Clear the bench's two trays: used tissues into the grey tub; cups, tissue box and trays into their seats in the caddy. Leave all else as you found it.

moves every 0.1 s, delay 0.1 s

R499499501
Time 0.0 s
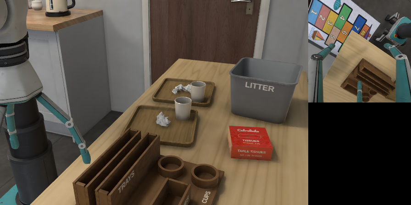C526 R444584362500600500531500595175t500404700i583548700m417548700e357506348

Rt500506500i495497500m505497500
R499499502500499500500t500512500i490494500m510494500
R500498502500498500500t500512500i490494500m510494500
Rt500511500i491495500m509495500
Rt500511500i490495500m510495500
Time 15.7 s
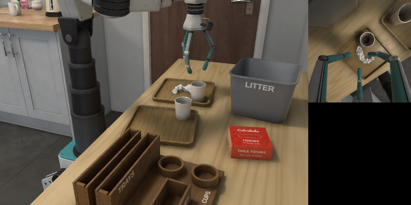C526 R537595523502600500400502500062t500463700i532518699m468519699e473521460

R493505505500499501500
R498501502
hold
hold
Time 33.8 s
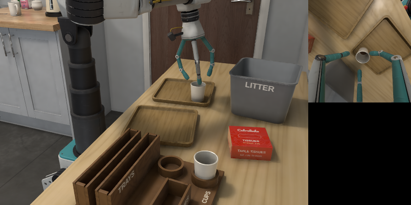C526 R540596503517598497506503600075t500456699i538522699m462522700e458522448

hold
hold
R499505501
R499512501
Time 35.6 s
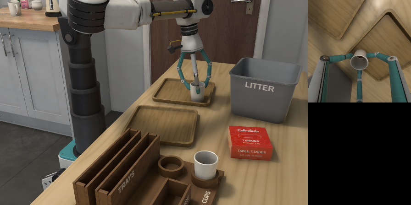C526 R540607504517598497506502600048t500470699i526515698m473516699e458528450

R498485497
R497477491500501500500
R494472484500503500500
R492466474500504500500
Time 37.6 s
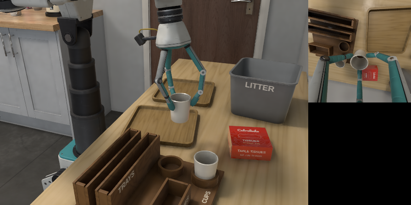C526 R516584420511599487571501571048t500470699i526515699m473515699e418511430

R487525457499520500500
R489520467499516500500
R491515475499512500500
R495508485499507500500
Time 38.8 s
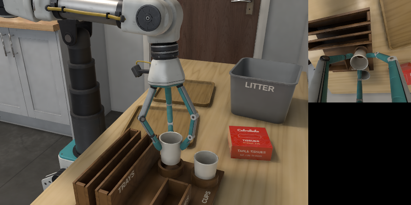C526 R510597399506599484589502545048t500470699i526515699m473515699e419513431

R500516503
R500514502
R499510502
R499506502
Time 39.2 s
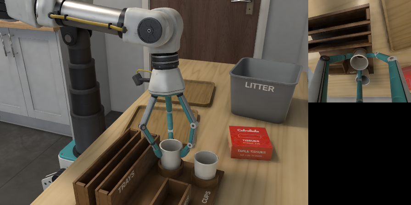C526 R510603400506599484589502545048t500470699i526515699m473515699e419515431

R499503502
hold
hold
R500499501500501500500t500505500i494496499m507496499
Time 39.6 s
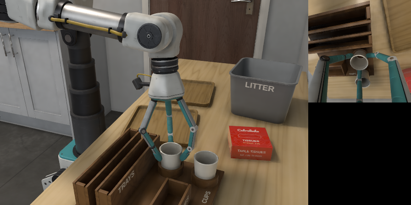C526 R510605400506599484589502545048t500470699i526515699m473515699e419516431

Rt500501500i500500501m501500500
Rt500499500i501501500m499501500
R500497502500499500500t500499500i501501500m499501500
R500491502500498500500t500498500i501501500m498501500
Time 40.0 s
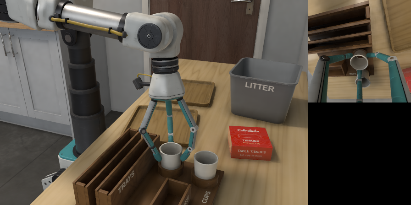C526 R510605400506599484590502544052t500468699i528516699m472516699e420516431

R501483504500496500500t500497500i502501500m498501500
R504473508500492501500t500491500i507504500m493504500
R508466513500486502500t500498500i503501500m498501500
R514461518501478503500t500495500i506503500m495503500
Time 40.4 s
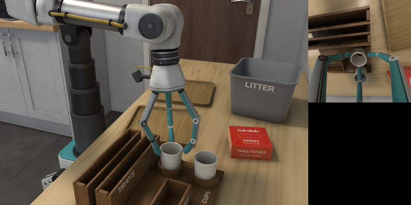C526 R511599401507599485586502550063t500462699i532519699m467519699e419515431

R519462523501471504500t500491500i509505500m492505500
R525470528502464505500t500485500i513508500m487508500
R531481531502459506500t500483500i515509500m485509500
R536497531502456505500t500483500i515509500m485509500
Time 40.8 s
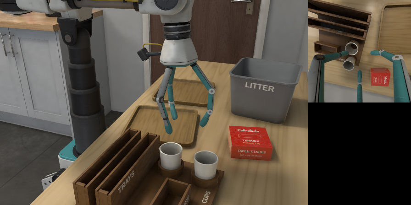C526 R518588410507599489562505579088t500449699i544525699m457525699e424512431

R540510531502456505500t500483500i515509500m485508500
R543521529502456504500t500485500i514508500m486508500
R545526528502457503500m491505500
R543526524501460502500i504502500
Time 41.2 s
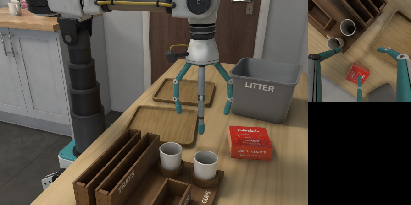C526 R533592420505600495511504599132t500427699i563536699m437536700e439514436

R539522521501465501500
R532515517501472500500
R525510513501479500500
R514505508500487500500
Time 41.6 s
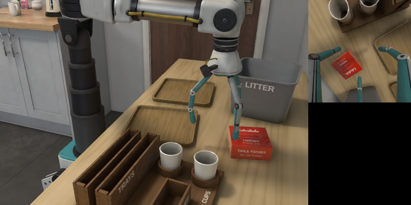C526 R547600428504600499470502595136t500426699i565537699m436537700e455517445

R506502504
hold
hold
hold
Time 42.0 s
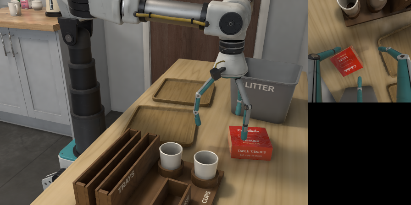C526 R550601429503600500462502593136t500426699i565537699m436537700e460518448

R499505501
R499513501
R498523502
R498528501t500504500i497498500m502499500
R498526501t500509500i492496500m507496500
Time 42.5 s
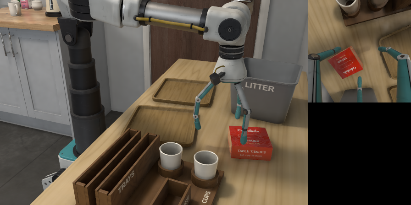C526 R550605429503600500462502593136t500426699i565537699m436537700e460520448

R499521501t500513500i489494500m510494500
R499513502t500513500i489494500m510494500
R499506502t500501500i489494500m500499500
Rt500504500i497498500m504497500
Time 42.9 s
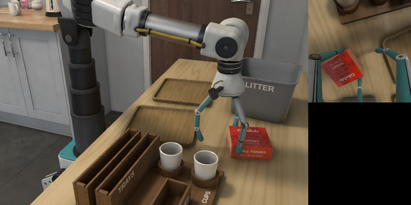C526 R549614429503600500462502593115t500436699i554531699m443534699e461524451

R499501502t500511501i492495501m512491501
Rt500518500i485491499m522486500
Rt500520500i482490499m524484500
Rt500523499i485491498m526480499
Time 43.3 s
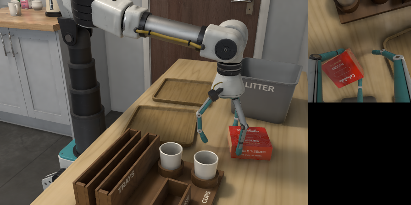C526 R550615429504600499462502593104t500438699i542524700m445535699e461524451

Rm522477498
Rm520475498
Rm520474498
Rt500520499m519474498
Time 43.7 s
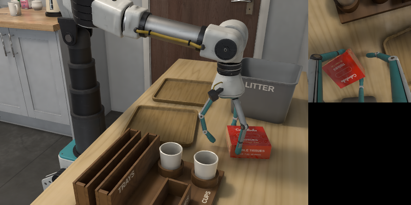C526 R550615429504600500462502593090t500441699i527515698m449537699e461524451

R498498501t500519499i501501500m518474498
R498492500500501500500
R498484499500502499500i502501500m517474498
R498474494501506497500
R497467488503511495500t500520499i499500500m518473498
R494460478506518491500
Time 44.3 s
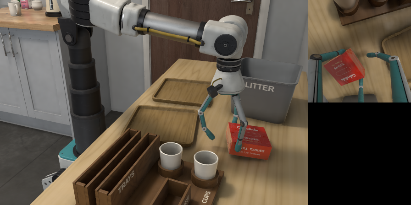C526 R549609427506600500467502594091t500441699i529517698m448536699e458521447

R492456471508525488500
R489453462510533484500
R489452457512538481500
R488454454514542480500
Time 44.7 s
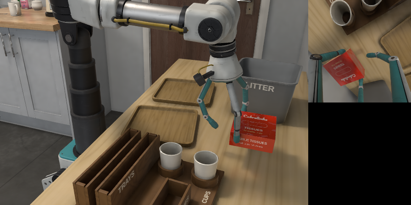C526 R548596418519598505493496600091t500441699i527516698m447536699e448518441

R488456453516543479500i500499500m519472498
R488461455518543479500
R489465456520541479500
R490471459522540480500
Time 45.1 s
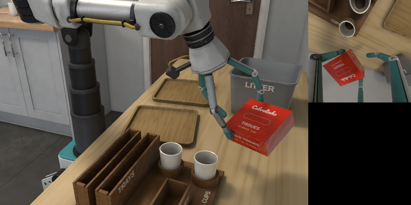C526 R546580401546589506541473587090t500441699i527516698m447535699e430518434

R491476462524539479500m518473498
R491481464527539479500
R490485466528538478500
R488488468529536477500
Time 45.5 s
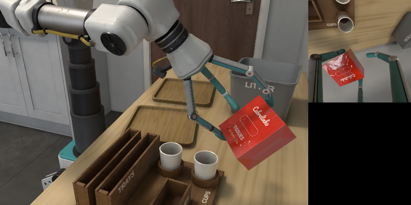C526 R545571386569573501564439547091t500441699i527516698m446535699e418520432

R484492472530534477500
R476496476531532476500
R470500480531529475500
R466504486528525476500e457524511
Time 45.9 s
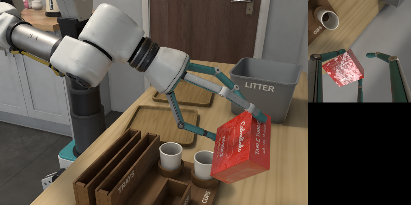C526 R541567374585552492552415492091t500441699i527515698m445534699e405525432

R464507490525521477500e460530516
R464510494523519478500e464538521
R460512496524518476500t501521499m521473498
R456514496525518475500
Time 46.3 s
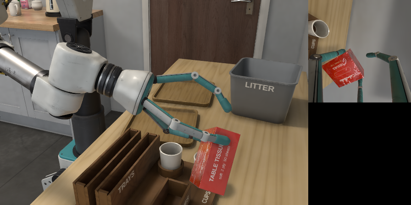C526 R529567369593532481519415452091t500441699i527515698m445534699e389534437

R454515496525518475500
R456513496523517476500
R463510498520515479500
R470508499516512483500
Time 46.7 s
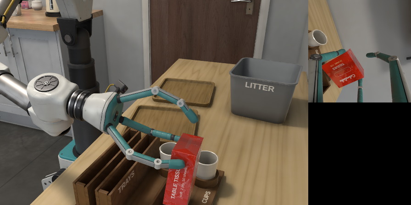C526 R514572366594512467483434427091t500441699i527515698m445534699e379554451

R480504500510508489500
hold
R497499501
hold
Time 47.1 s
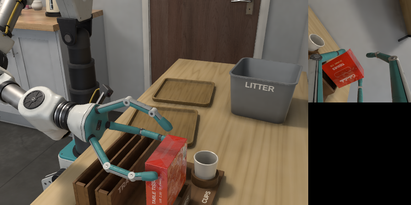C526 R506574365591504458465450421091t500441699i527515698m445534699e377565461

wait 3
R500498502
hold
hold
R500499503
R501501504
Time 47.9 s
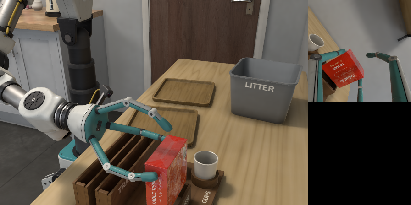C526 R506574364591503458465450421091t500441699i527515698m445534699e378565462

R501504505500500501500
R502507505
R501510505
R501514504
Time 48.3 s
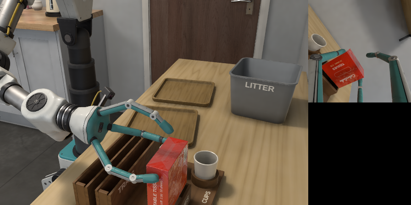C526 R506576366591504458465450421091t500441699i527515698m445534699e378566462

R500517503
R500520502
R500520501500501500500
R500518501
